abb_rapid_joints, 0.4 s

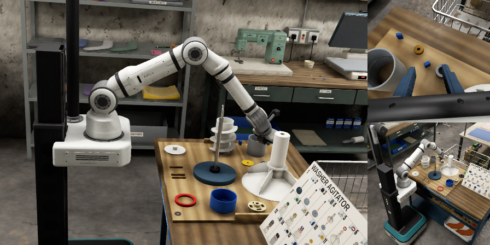R joints 7 52 86 77 28 73, 797 9 106, 57 39 -73, 56 -83 -1, 46. Torso joints 513. Base. Camera 88 -1752 917, 16 91 -37, 99 -13 9
MoveAbsJ [7.3,52.4,85.5,76.8,28.1,72.6], vmax, fine, tool0;
g_MoveTo 45.8;
Set_torso [513.1];
Set_base [0.0,0.0,0.0];

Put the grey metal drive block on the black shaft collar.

MoveAbsJ [4.7,56.0,82.7,88.4,15.5,74.4], vmax, fine, tool0;
Set_base [0.1,0.0,0.0];
